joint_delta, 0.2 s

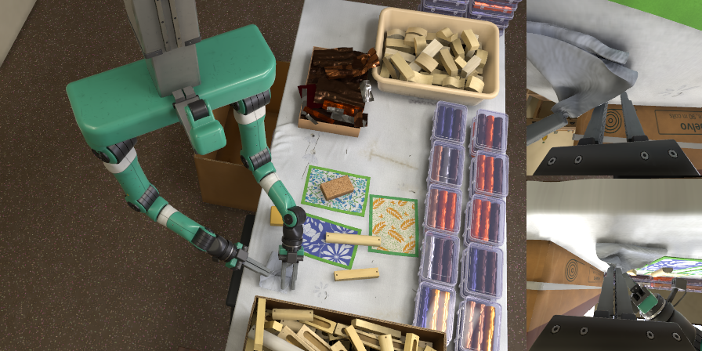R joints -35 -1 82 26 -26 -30, 346 101 56, 57 63 -53, -74 67 0, 2. L joints 10 -1 82 37 -49 -50, 407 157 16, 63 -35 -69, 42 90 -8, 23. Torso joints 310. Base. Camera 905 -160 1845, -44 20 -88, 40 92 0

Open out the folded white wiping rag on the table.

R499500500498500502502 L509506492505496489491 B500500500
